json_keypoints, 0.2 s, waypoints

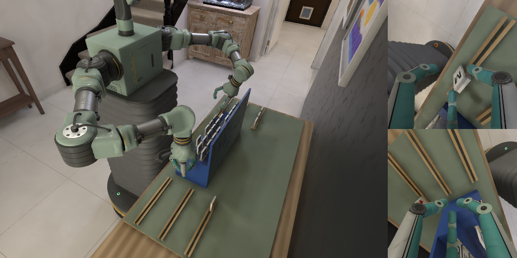R 459 -262 148, 5 -1 -100, -50 87 -3, 19, tips 0 -18 146, 16 9 147, -15 8 146. L 368 326 70, -40 0 -92, 45 87 -20, 65, tips 0 41 146, 35 -20 147, -35 -20 146. Base. Camera 704 -700 804, -33 67 -67, 88 48 4
{"right": {"points": [453.1, -261.3, 267.6, 469.3, -279.1, 148.4, 449.6, -244.9, 147.1], "thumb": [0.0, -17.8, 146.4], "index": [15.6, 8.7, 147.0], "middle": [-15.4, 8.5, 146.1]}, "left": {"points": [416.6, 326.6, 179.6, 387.6, 363.2, 61.1, 348.9, 289.2, 78.4], "thumb": [0.0, 40.7, 146.5], "index": [35.1, -20.2, 146.8], "middle": [-35.2, -20.5, 146.5]}, "base": [0.0, 0.0, 0.000]}

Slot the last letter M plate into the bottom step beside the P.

{"right": {"points": [453.0, -261.3, 267.6, 469.3, -279.2, 148.4, 449.6, -244.9, 147.1], "thumb": [0.0, -17.3, 146.3], "index": [15.9, 8.5, 146.8], "middle": [-15.5, 8.3, 145.8]}, "left": {"points": [412.1, 326.5, 165.3, 383.3, 362.9, 46.7, 344.0, 289.1, 64.4], "thumb": [0.0, 40.2, 146.5], "index": [35.1, -20.4, 146.7], "middle": [-35.2, -20.3, 146.4]}, "base": [0.1, -0.1, 0.000]}
